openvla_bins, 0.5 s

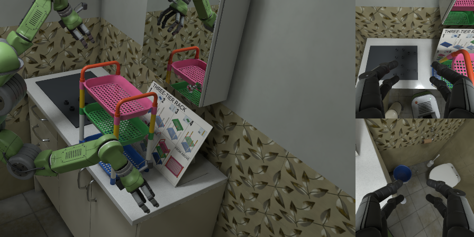R -98 290 1382, 49 77 41, 26 32 -91, 49, tips 19 -32 146, 18 33 147, -18 32 147, -18 -33 147. L -405 -344 1719, 30 56 77, 60 52 -61, 70, tips 19 43 147, 18 -43 147, -18 -43 147, -18 42 146. Base. Camera 1142, 14 -83 -54

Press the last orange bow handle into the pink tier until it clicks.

done
